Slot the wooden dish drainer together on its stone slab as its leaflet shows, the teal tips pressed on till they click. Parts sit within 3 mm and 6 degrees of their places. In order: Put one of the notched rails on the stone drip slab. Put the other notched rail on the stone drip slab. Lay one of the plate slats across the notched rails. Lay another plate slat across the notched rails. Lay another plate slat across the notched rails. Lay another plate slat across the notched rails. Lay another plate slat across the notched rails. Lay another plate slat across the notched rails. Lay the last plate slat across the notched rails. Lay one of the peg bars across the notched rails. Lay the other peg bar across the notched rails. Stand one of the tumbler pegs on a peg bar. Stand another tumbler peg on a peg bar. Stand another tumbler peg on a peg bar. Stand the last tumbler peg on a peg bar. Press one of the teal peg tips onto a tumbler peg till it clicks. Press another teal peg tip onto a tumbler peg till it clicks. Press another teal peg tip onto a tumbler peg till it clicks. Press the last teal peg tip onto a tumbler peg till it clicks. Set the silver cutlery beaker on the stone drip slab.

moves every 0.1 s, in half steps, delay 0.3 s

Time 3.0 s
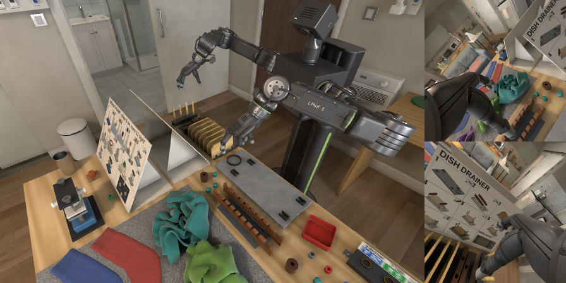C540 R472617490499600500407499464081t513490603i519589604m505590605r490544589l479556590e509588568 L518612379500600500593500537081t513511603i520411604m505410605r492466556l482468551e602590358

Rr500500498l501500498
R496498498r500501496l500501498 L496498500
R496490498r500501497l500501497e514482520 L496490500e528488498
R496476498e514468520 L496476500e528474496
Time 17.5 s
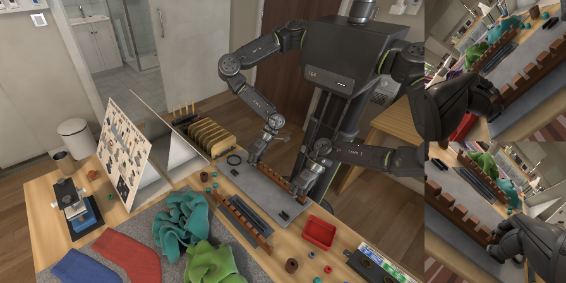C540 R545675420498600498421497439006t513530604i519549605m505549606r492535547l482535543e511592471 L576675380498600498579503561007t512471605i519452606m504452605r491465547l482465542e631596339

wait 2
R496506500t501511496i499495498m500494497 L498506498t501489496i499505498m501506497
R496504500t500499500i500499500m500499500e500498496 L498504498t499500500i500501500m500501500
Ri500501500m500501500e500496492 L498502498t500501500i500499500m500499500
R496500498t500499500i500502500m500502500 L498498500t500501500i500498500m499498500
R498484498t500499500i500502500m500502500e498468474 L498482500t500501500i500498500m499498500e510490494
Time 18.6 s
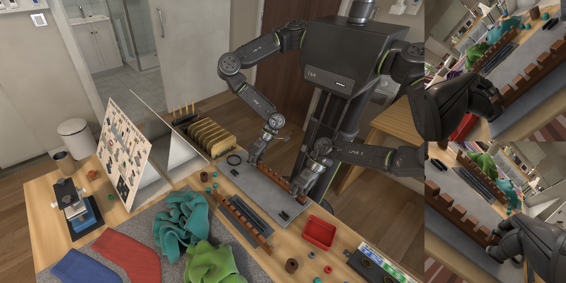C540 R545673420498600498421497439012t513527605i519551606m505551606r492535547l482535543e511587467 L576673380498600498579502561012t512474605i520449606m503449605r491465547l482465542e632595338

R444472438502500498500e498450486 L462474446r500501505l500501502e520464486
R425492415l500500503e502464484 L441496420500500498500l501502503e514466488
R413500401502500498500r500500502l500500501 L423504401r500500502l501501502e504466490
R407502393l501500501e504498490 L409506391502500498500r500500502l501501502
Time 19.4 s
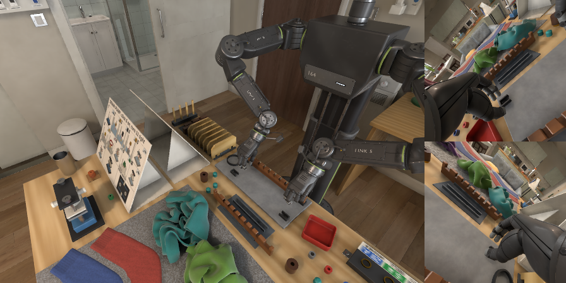C540 R529662401499600499421499439021t513522605i519556606m505556606r492534554l482533549e511575461 L563663361499600499579501561022t513478605i520443606m505444605r491466555l482468549e630583335

R411518397e522532470 L399514401l500499501
R429546417500498500500e526558480 L417540421
R450574444e528572488 L440568444
R470586470500500500500e526562494 L466584470
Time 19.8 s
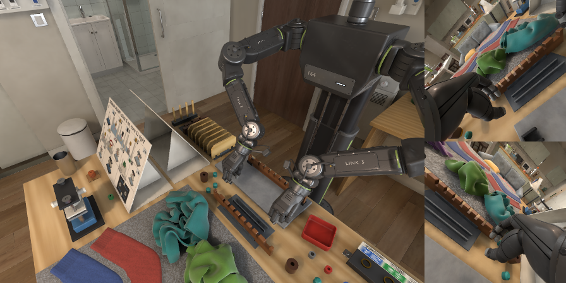C540 R513663383500600500421500439021t513522605i519556606m505556606r492534556l482533550e515580455 L546663344500600500579500561022t513478605i520443606m505444605r491466555l482468549e620581337

R484580486 L484582486498500498500
R492558494 L494560494
hold
hold
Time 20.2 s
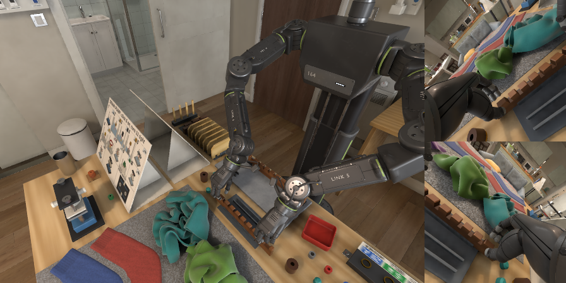C540 R506672375501600500421501439021t513522605i519556606m505556606r492534556l482533550e522593450 L537672335500600500579500561022t513478605i520443606m505444605r491466555l482467550e612588342

hold
hold
hold
Rt500506500i500494500m500494500 L496508498t500493500i500507500m500505500
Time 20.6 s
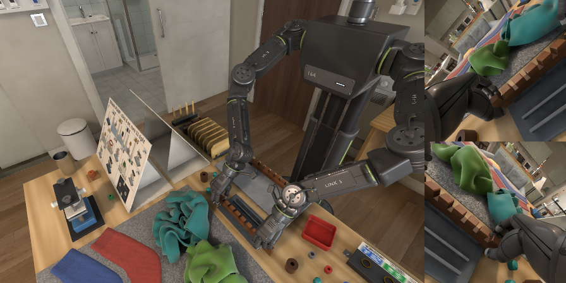C540 R506677375500600500421500439021t513522605i519556606m505556606r492534556l482533550e523595450 L537677335500600499579500561022t513478605i520443606m505444605r491466555l482467550e611591343

R496510496 L496510500
Rt500506500i500494500m500494500 Li500507500m500505500
Rt500506499i500494499m500494499 Lt500494499i500508499m500505499
Rt500502500m500494500 Lt500499499i500502499m500505500
Rt500508498m500496498r500500499 Lt500497499i500503499m500501500
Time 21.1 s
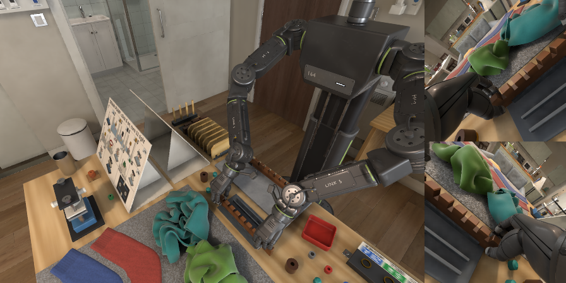C540 R506677375500600500421500439012t513527605i519551606m505551606r492534556l482533550e523595450 L537677335500600499579500561012t513473605i520449606m505448605r491466555l482467550e611591343

R494508494t501516494i499493497m500494496r500500497l500500498 Lt501489497i499506498m500503498r500500499l500500499
R494506494t503523490i498491496m499491494 L496504498t502481494i498510497m500507496r500500497l500500498
R494488494i498490496l501500498 L496488498t502477491i498513495m499510495l501500498
R496468498i498489496m499489495r500500498l501500498 L496468500t502479491l501500498
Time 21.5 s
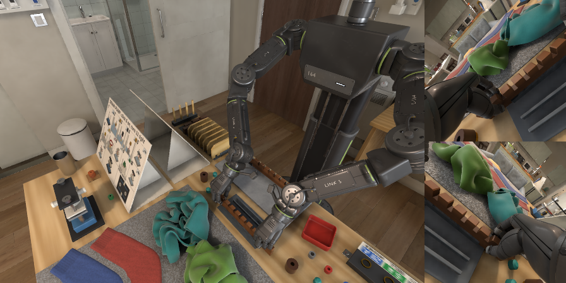C540 R506677375500600500421500439008t513528605i520549606m505549606r492534555l482533550e523595450 L537677335500600499579501561010t513472605i520451606m505450606r491466555l482467550e611591343

R504452508502500498500t502521492r500500498 L504452510502500496500t502479491m499510495r500500498l501499498
R514450524504500494500r500500498l500500498e448438546 L514450524504500494500i496513495r500500498
R530464546510500486500e448442554 L530462546510502486500r500500498l500500498
R543482568514500480500t503521491r499500498l500500498e450450564 L541482568514502480500e536456474
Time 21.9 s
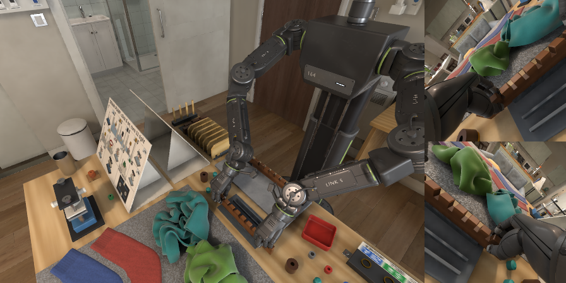C540 R506674375500600500421500439007t513530604i520549605m505549605r492534552l483533547e521592452 L537674335500600499579500561007t513470605i521451606m505451605r491466553l482467548e613588341

R553498584518500476500e453460570 L553496584518502474500r500500498l500500498e532464478
R557506592520500474500e457466572 L557502592518500474500e528472482
R557506592520498474500r500501498l500501498e463470570 L559504592518500474500e524482486
R555508586518498474500e470476564 L555506584516500476500r500499498l500499498e522484488
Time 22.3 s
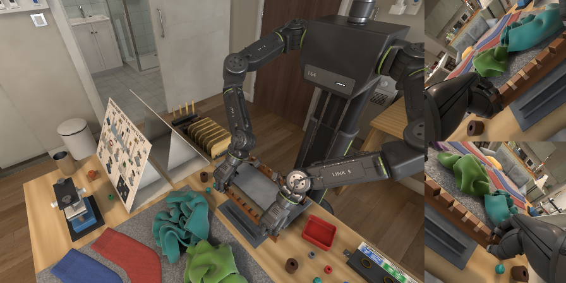C540 R512667384507600505421508439007t513530604i520549605m505549605r492534550l482533545e514586459 L543667344507600504579492561007t512470604i519451606m505451605r492466551l482467546e616582339

R542514564514500480500 L542514564514500480500
R526522542510500486500 L526522542510500486500
R512522520 L512522520
hold
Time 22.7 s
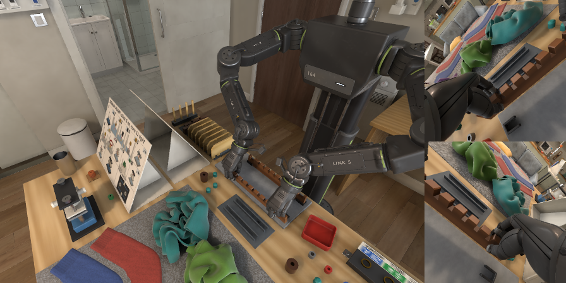C540 R522668399520597514424524440006t513530604i520549605m505549605r492534548l482534543e510583468 L553667359520597514577476559007t512470604i519451606m505451605r492466548l482466544e617581338

Rr500501499l500501499 Lr500499499
hold
hold
R496512498 L494512498
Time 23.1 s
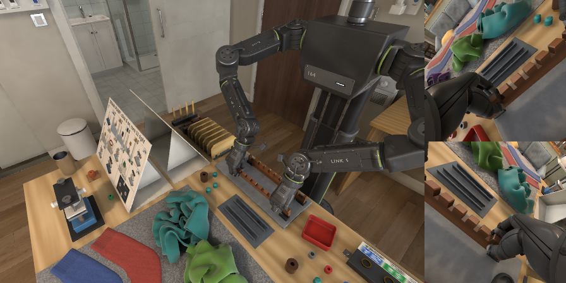C540 R525670403524596517425529441006t513530604i520549605m505549605r492534548l482534543e509584469 L556669363524596517576471559007t512470604i519451606m505451605r492465548l482465543e617582338

R496518498500502500500 L494518496500502500500
R496520498 L494520496
R496516498 L496516496
R494512498 L496512498
R494508500 L494508500
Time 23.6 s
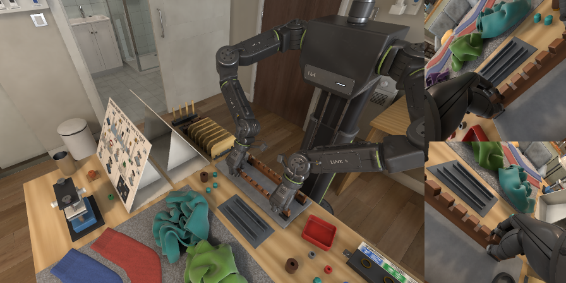C540 R525671403524596517424529442006t513530604i520549605m505549605r492535547l482535542e510586469 L556670363524596517576471558007t512470604i519451606m505451605r492465547l482465543e616583339

R492506502 L492506502
R492506504 L492506504
R492506502502500502500 L492508502500500500500
L494510500
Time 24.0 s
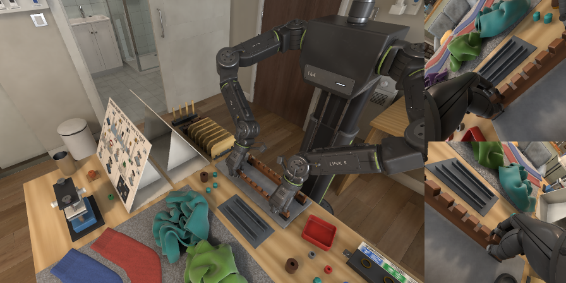C540 R525672404524596516424529442006t513530604i520549605m505549605r492535547l482535542e510586469 L555672363523596517576471558007t512470604i519451606m505451605r492465547l482465543e616584339

R494506498 L494510498
R492506496 L492508498
R490506496502500500500 L492506496
R490506496502500502500 L492506496500500500500
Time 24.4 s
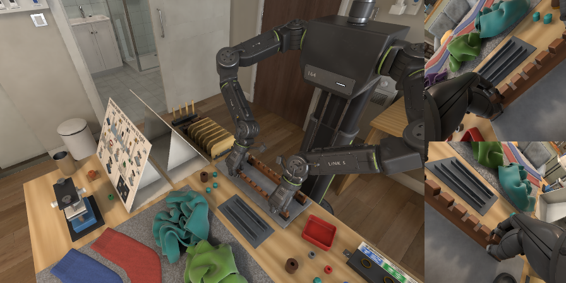C540 R524672404523596517424529442007t513530604i520549605m506549605r492535547l482535542e510586469 L555672364523596517576471558007t512470604i519451606m505451605r492465547l482465543e615584339

R492508498498500506500 L494508498496500506500
R496510500492500512500 L498510500492500512500
R500512504486500520500 L502512502486500518500
R504514506480500526500 L506514504480500524500
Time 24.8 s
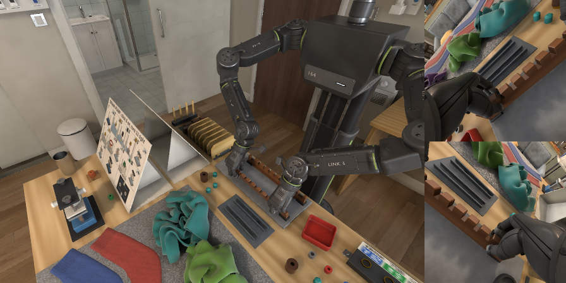C540 R524673404523596517424528442007t513529604i520548605m505549605r492535547l482535542e510586469 L555673363523596517576472558007t512470604i519451606m505451605r492465547l482465543e615585339

R506518506478500528500e498516524 L506516506478500528500e542520492
R508520506480500528500 L508518508478500528500
R506524506484500520500 L506522506484500522500
R504526504490500512500t502520492i497488495r500501500 L504524504490502514500t504480492m499511495r500499500
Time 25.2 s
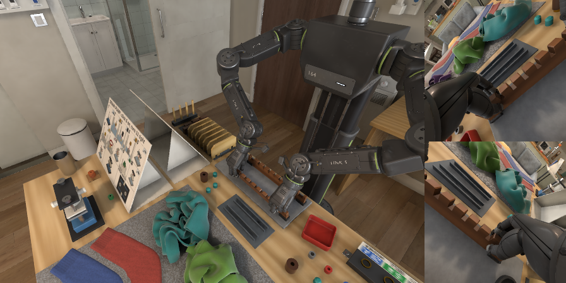C540 R524673404511599509421514440006t513530604i520549605m506549605r492535547l482535542e510588471 L555673364512599508579485560007t512470604i519451606m505451605r492465547l482465543e619587339

R502526502
R500524502
hold
R498520502502500500500
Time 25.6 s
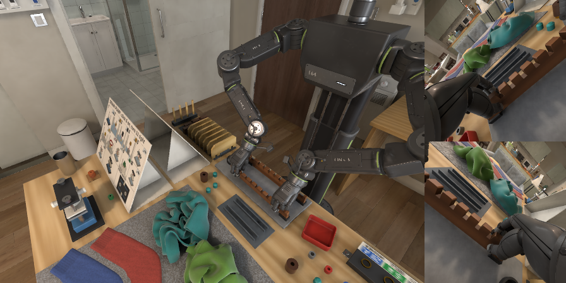C540 R525674404500600499420500439006t513531604i519550606m506550606r492536547l482535542e511591472 L556674364499600499580501560006t512469604i519450606m505450605r492464547l482465543e621590339

hold
Lt504481493i498515494
R498510500 L500510500
R498494500 L500492500
R498486500504500496500 L500484498502500494500
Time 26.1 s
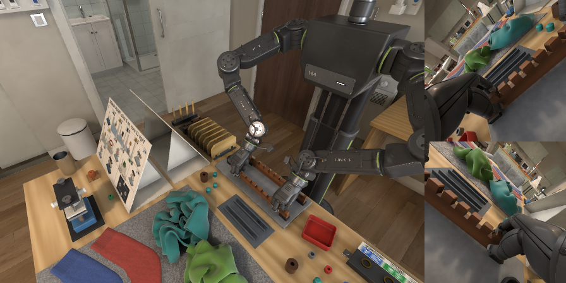C540 R525674404499600499420499439006t513531604i519550606m505550606r492536547l482535542e511591472 L556674364499600499580502560006t512469604i519450606m504450605r492464547l482465543e622590339

R498490498506500490500t502520492i499488496 L498484498504500488500
R498498496506500486500 L498492496506498484500
R498506494506500484500 L498500494506500484500
R496510494506500486500 L496504494506500486500
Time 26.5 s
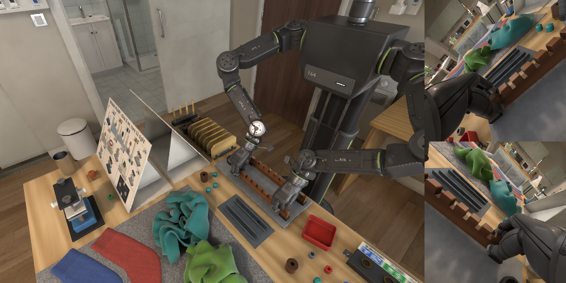C540 R525672404500600500420500439007t513530604i519549605m505549606r492536547l482535542e510590473 L556672364500600500580500560007t513471605i519451606m504451605r492464547l482465543e622589338

hold
hold
Lt503478491i499513495m500509495
hold
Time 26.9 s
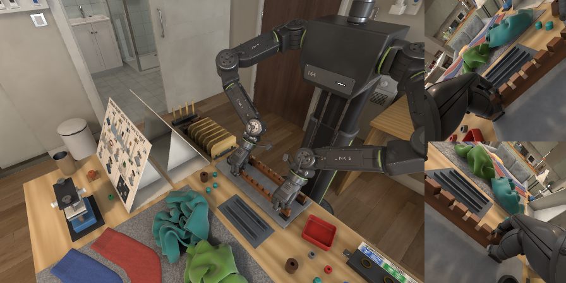C540 R526672404509600503421509440007t513530604i519549606m505549606r492536547l482535542e510589472 L556671364508600503579491560007t513471605i519452606m504451605r492464547l482465543e620587338

hold
R494506496508500490500e494480500 L494508494508500490500e504480492
R490506492516500482500t502522491i499490496m499490495 L490508490514500480500
R490508492516500482500 L490510490514500482500
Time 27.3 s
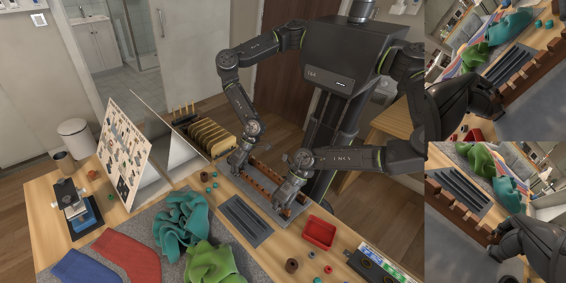C540 R526672404510599504421510440007t513530604i519549606m505549606r492536547l482535542e510589472 L556671364509600504579490560007t513471605i520452606m505451605r492464547l482465543e620587338

R492510494 L492510494
hold
R496506500 L494506500500500498500
R494506502 L494506504
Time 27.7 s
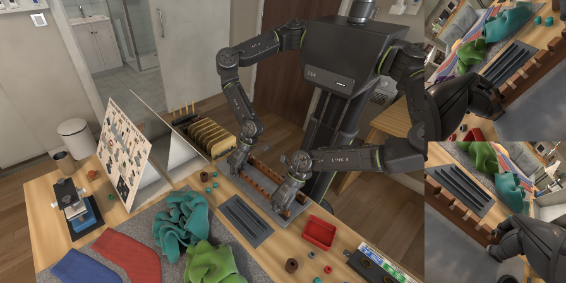C540 R525673404517598510422520441006t513530604i520549606m505549606r492536547l482535542e510587470 L556671363517598510578480559007t513471605i521452606m505451605r492464547l482465543e617584338

R492506504 L492506504
L492508502502500500500
R494506500502498502500 L494510500
R494506498 L494510498
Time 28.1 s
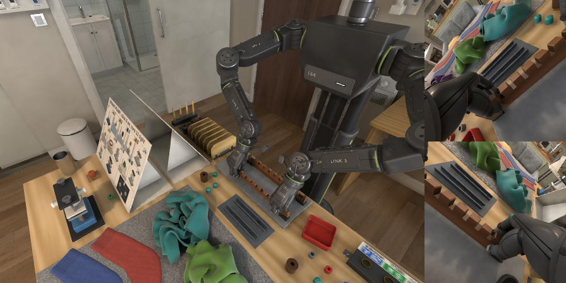C540 R525673404518598511422521441006t513530604i520549606m505549606r492536547l482535542e510587470 L556672364518598511578479559007t513471605i521452606m505451605r492464547l482465543e617585339

R494506496 L494508496
R492506496 L492506496
R492508494 L492506496500500500500
R494510496498500504500 L494508498496500504500
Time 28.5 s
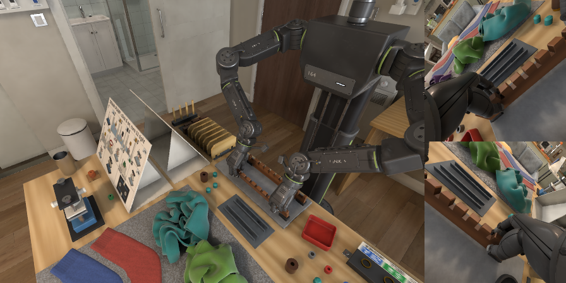C540 R525673404517598512422521440007t513530604i520549606m505549606r492536547l482535542e510586470 L555672364517598512578479559007t513471605i521452606m505451605r492464547l482465543e617585339

R496512498492500510500 L498512500492500510500
R500514502486500520500 L502514502484502520500
R504518504480500526500 L506514504480502526500
R506520506478502528500 L506516506478500530500
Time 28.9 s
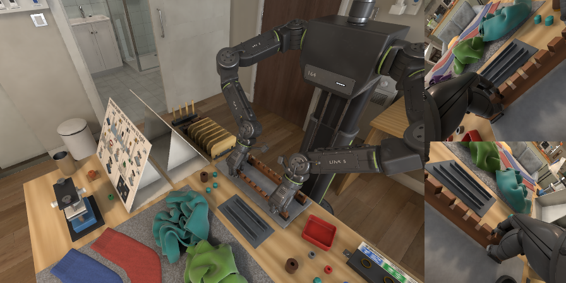C540 R524673404516598511422519440007t513529604i520549605m505549605r492536547l482535542e510587470 L555673363516598510578481559007t513471605i521452606m505451605r492464547l482465543e617586339

R506522506478502528500e504528520 L506518506480500528500m500508496
R504520504484500520500 L504516504484500522500
R504516502488500514500 L502514504490500514500
R502514500 L500512502
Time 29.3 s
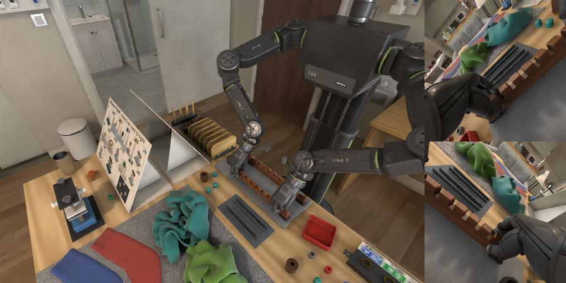C540 R525675404502600501420502439006t513530604i520549605m505549605r492536547l482535542e511592472 L556674364502600499580499560007t513471605i521452606m505452605r492464547l482465543e621591339

hold
hold
hold
hold
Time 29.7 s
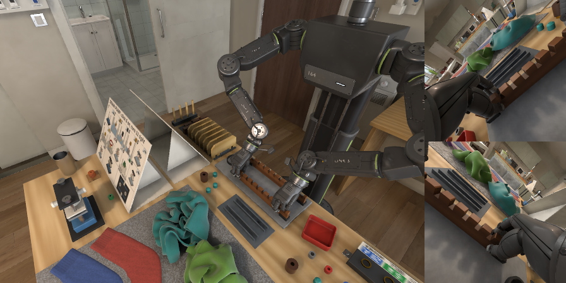C540 R526676405494600494421491440006t513530604i520549605m505549605r492536547l482535542e511594472 L556675364494600494579509560007t513471605i521452606m505451605r492464547l482465543e623593340

Re504530538
Re514562564
R498508498e527586584 Le510494494
Re541594586
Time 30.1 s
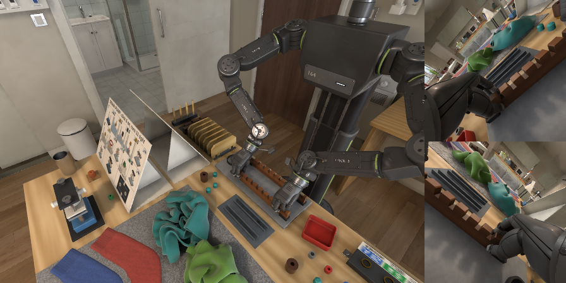C540 R526676405494600493421491440006t512530604i520549605m505549605r492536547l482535542e512595473 L556675364493600493579509560007t513471605i521452606m505451605r492464547l482465543e623594340

Re553596582
Re563594576
Re573592571
Re584590563
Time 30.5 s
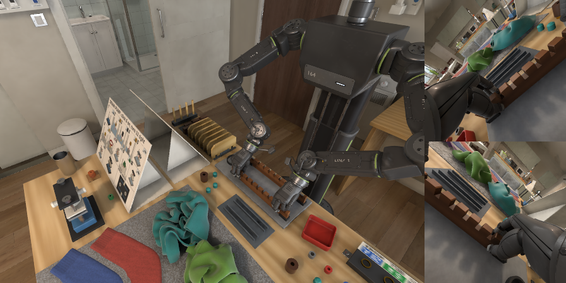C540 R526676405494600494420492440006t512530604i520549606m505549605r492536547l482535542e517609484 L556675364494600493579509560007t513471605i521452606m505451605r492464547l482465543e623593340

Re594586557
Re604582549
Re616578539
Re626574531
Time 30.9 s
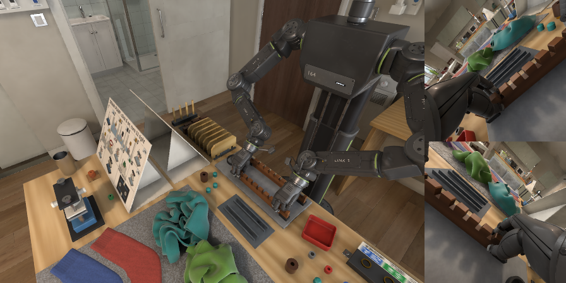C540 R526676404494600494421492440006t512530604i520549606m505549605r492536547l482535542e530624492 L556675364494600493579509560007t513471605i521452606m505451605r492464547l482465543e623593340

Rt503518493i498492497m500492497e632566521 Lt502482494i497511496m499506498
R496508500t501507498i499497499m500497499e604546517 Lt501493498i499504499m500502499
R496506500t500499500i500501500m500501500e566526518 Lt500501500i500499500m500499500
Re534512520 L498506500t500501500
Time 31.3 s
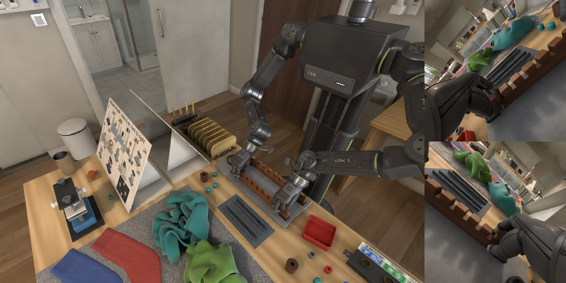C540 R526676404495600493421492440007t512530604i520549606m505549606r492536547l482535542e547635494 L556675364494600493579509560007t513471605i520452606m505451605r492464547l482465543e622593340

R496504498t500498500i500501500m500501500 L498504500t500502500i500499500m500499500
R496488498t500498500i500502500m500502500 L496486500t500502500i500498500m500498500
R498468500t500496500i500504500m500504500 L498466498t500505500i500494500m500495500r500500501l500500501
R496446502i500503500m500503500 L504442494t500507500i500491499m500492500r500502503l500500502
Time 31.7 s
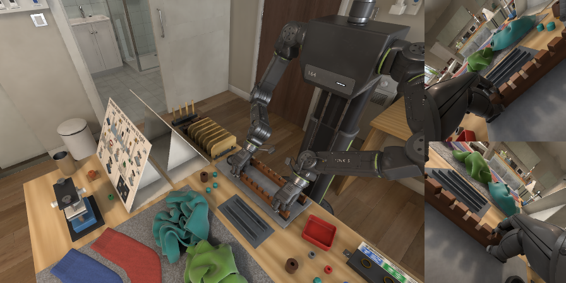C540 R526676405494600494421491440010t512528604i520551606m505551606r492536547l482535542e554638494 L557675364494600494579509560011t513473605i521450606m505449605r492464547l482465543e622593340

R496432504t500498500r500500501l500500501 L510428490500502500500t500505499i500494499m500495500r500503503l500501503e542448472
R494442508502492500500r500497503l500499502 L516438488500512498500r500501503l501502505
R490460514502484500500m500500499r500498505l501498505 L520458484500526496500i499500500r500502503l500501503
R488480520502474500500r500499503l500499503 L530476478500538496500r500500505l500500503
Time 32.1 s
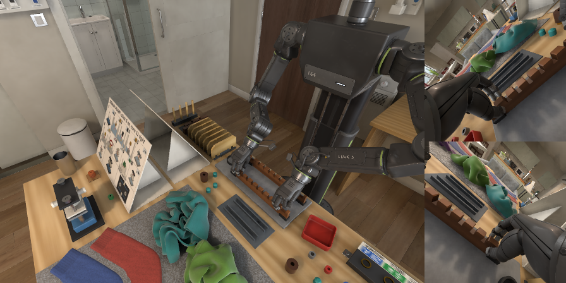C540 R526668405494600493421491440017t512525604i520554606m505555606r492536547l482535542e553638494 L557667364493600494579509560024t513479605i521442606m505443605r492466549l482466545e625588337

R488492524502468500500r500500502 L540482472500546496500l500500501
R486498530504460500500r500500502l500500501 L548482468500548496500l500500501
R486500538504456500500l500500502 L552482466500550496500l500500501e622456489
R482500542504454500500 L554482464502550494500e626466499
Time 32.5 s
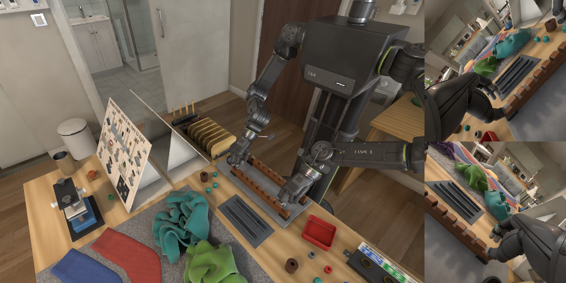C540 R524662408494600494428491431017t512525604i520554606m505554605r492534551l482534546e548636499 L562660361494600494589508545024t513479604i520442606m505443605r492467554l482467548e634580333

R482500544504452498500r500500502 L554482464502550494500e626472507
R480500544504452498500l500500501 L554480464502550494500l501501501e620472513
R480500544502452498500r500500502l501499502 L554482464500550496500e614464515
R480500544502452498500 L554480462500550496500e604464519
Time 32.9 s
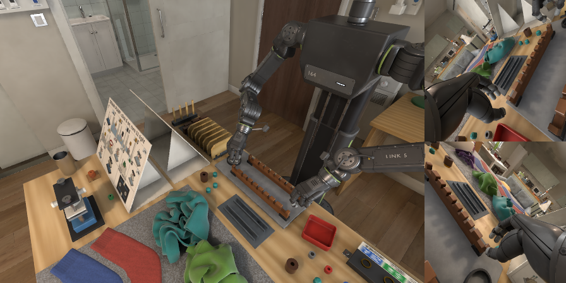C540 R522661415495600495449493415017t512525604i520554606m505554605r492534553l482534548e540629509 L572656356495600496598505517024t513479604i520442606m505443605r492466555l482467549e650574332

R480500544502452498500 L552480460502550496500e596464521
R480500544504454498500 L552482458502550496500e594474525
R480500544504454500500 L550482460502550496500e592490527
R478502544504454500500 L552482462502550496500e594506535
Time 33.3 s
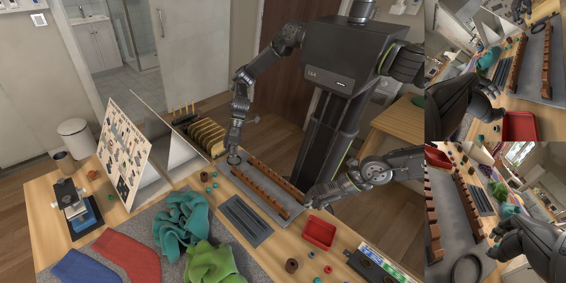C540 R520661423497600495474495404017t512525604i520554606m505554605r492534555l482533550e532620518 L582652350497600497599503489024t513479604i520442606m505443605r492466555l482468550e661569333

R478502544504452498500 L552480464504552496500e594512537
R478500544504452498500 L554478466504552496500e586512537
R478500544504454498500 L552480466504550496500e574508533
R478500544504454500500 L546484468502544496500
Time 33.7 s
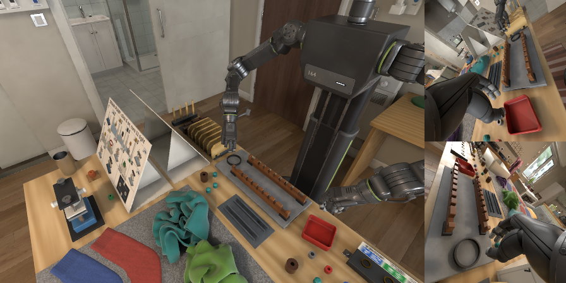C540 R517660430498600497501497400017t512525604i520554606m505554605r492534555l482533550e527611524 L591648344498600498592501461024t513479604i520442606m505443605r492466555l482468550e669568336

R476500544504454500500 L536488474502536496500
R478500544502452498500 L524494482502524496500
R478500544502454498500
R480502536502456498500
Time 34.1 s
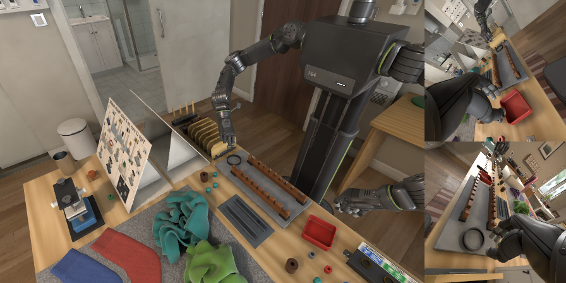C540 R515659438499600498528499404017t512525604i520554606m505554605r492534555l482533550e524606526 L599644340498600499579501439024t513479604i520442606m505443605r492466555l482468550e674569338

R484504528502460500500 L500504496500502498500
R484510524502468500500
R486518524502476500500
R488536518502484500500
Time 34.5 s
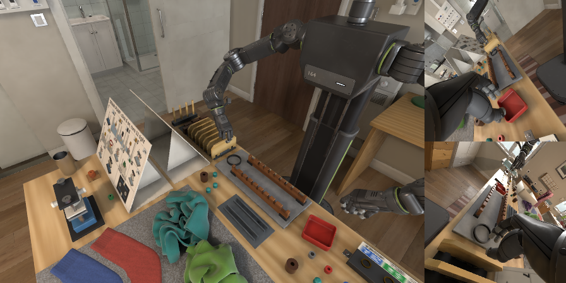C540 R512659444500600499552499414017t512525604i520554606m505554605r492534555l482533550e522604526 L601644339499600500576500435024t513479604i520442606m505443605r492466555l482468550e674568338

R490550512
R492546506
R492530502
hold
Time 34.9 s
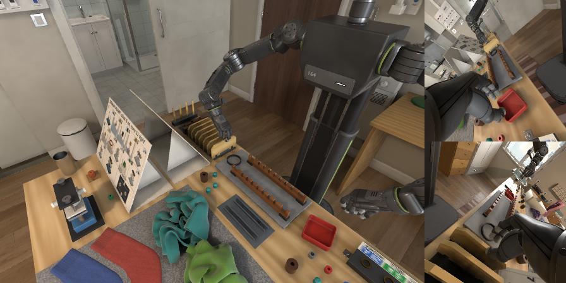C540 R511663448500600499561500421017t512525604i520554606m505554605r492534555l482533550e522605525 L601644339500600499576500435024t513479604i520442606m505443605r492466555l482468550e674568338

hold
hold
hold
hold
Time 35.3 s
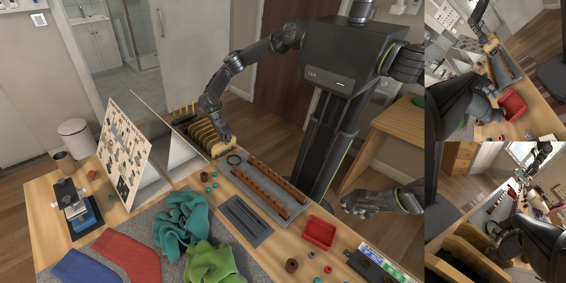C540 R511666448500600500562500421017t512525604i520554606m505554605r492534555l482533550e523606525 L601644339500600499576500435024t513479604i520442606m505443605r492466555l482468550e674568338

hold
R492506498 L498506494
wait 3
Rt500502500i500496499m500498500
Rt500505500i500493499m500496500
R494504498i500494500m500496500
Rt500505500i500495500m500496500
Rt500504500i500495500m500496500
Rt500505500m500496500
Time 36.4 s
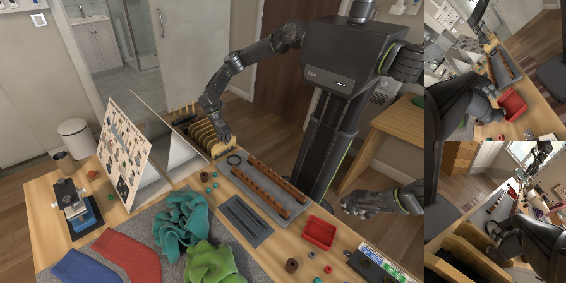C540 R511666448500600500562500421009t512528604i520549605m505551605r492534555l482533550e523606525 L601644339500600499576500435024t513479604i520442606m505443605r492466555l482468550e674568338

Rt500499500i499499500m500495500
Rm500495500
Rt501507498i499496499m500499499
Rt501515496i499493498m500498498r500500498l500500499
